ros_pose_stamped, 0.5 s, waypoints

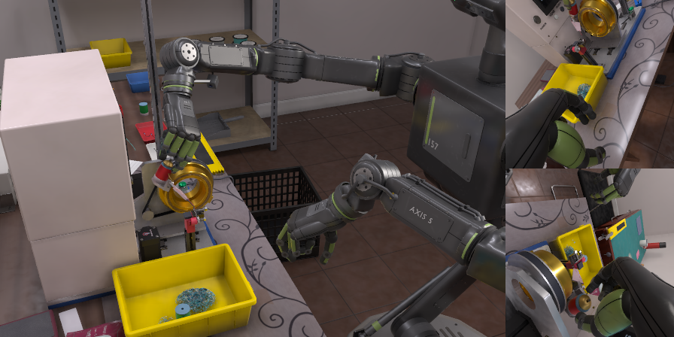R 656 -188 233, 51 0 -86, -28 94 -17, 19, tips 15 23 125, 15 70 125, 6 44 74, -10 40 66, -22 39 60. L 459 91 142, -1 0 -100, -81 58 0, 42, tips 15 -19 125, 24 -76 126, 6 -76 126, -10 -40 66, -21 -39 60. Camera 826 804 811, -29 -81 -52, -94 34 0
right_pose: {position: {x: 0.6556, y: -0.1876, z: 0.2332}, orientation: {x: -0.161, y: 0.952, z: -0.045, w: 0.258}}
right_gripper: {position: 0.0193}
right_thumb: {thumb_x: 0.0148, thumb_y: 0.0227, thumb_z: 0.1245}
right_index: {index_x: 0.0154, index_y: 0.0704, index_z: 0.1251}
right_middle: {middle_x: 0.0060, middle_y: 0.0436, middle_z: 0.0739}
right_ring: {ring_x: -0.0102, ring_y: 0.0400, ring_z: 0.0658}
right_little: {little_x: -0.0217, little_y: 0.0389, little_z: 0.0597}
left_pose: {position: {x: 0.4590, y: 0.0913, z: 0.1415}, orientation: {x: 0.458, y: -0.889, z: 0.000, w: 0.003}}
left_gripper: {position: 0.0422}
left_thumb: {thumb_x: 0.0148, thumb_y: -0.0185, thumb_z: 0.1248}
left_index: {index_x: 0.0237, index_y: -0.0756, index_z: 0.1256}
left_middle: {middle_x: 0.0064, middle_y: -0.0758, middle_z: 0.1258}
left_ring: {ring_x: -0.0097, ring_y: -0.0403, ring_z: 0.0661}
left_little: {little_x: -0.0210, little_y: -0.0389, little_z: 0.0596}

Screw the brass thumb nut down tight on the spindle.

right_pose: {position: {x: 0.6546, y: -0.1882, z: 0.2340}, orientation: {x: -0.160, y: 0.952, z: -0.045, w: 0.259}}
right_gripper: {position: 0.0057}
right_thumb: {thumb_x: 0.0149, thumb_y: 0.0330, thumb_z: 0.1246}
right_index: {index_x: 0.0147, index_y: 0.0630, index_z: 0.1252}
right_middle: {middle_x: 0.0057, middle_y: 0.0439, middle_z: 0.0734}
right_ring: {ring_x: -0.0102, ring_y: 0.0399, ring_z: 0.0657}
right_little: {little_x: -0.0214, little_y: 0.0389, little_z: 0.0598}
left_pose: {position: {x: 0.4590, y: 0.0912, z: 0.1415}, orientation: {x: 0.458, y: -0.889, z: 0.000, w: 0.003}}
left_thumb: {thumb_x: 0.0148, thumb_y: -0.0180, thumb_z: 0.1248}
left_index: {index_x: 0.0237, index_y: -0.0757, index_z: 0.1255}
left_ring: {ring_x: -0.0097, ring_y: -0.0404, ring_z: 0.0655}
left_little: {little_x: -0.0211, little_y: -0.0386, little_z: 0.0597}
